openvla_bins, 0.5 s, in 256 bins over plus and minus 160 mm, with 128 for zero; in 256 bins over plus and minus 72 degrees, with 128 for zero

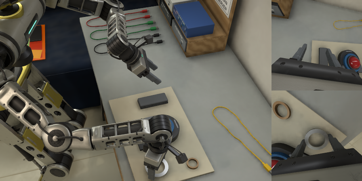R 69 247 1174, 0 67 74, -44 66 -61, 75. L 74 -62 1342, 66 45 60, 14 72 -69, 66. Base. Camera 1055, 1 -68 -74

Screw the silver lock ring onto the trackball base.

128 128 128 128 128 128 157 119 129 158 130 116 119 153 128 128 128
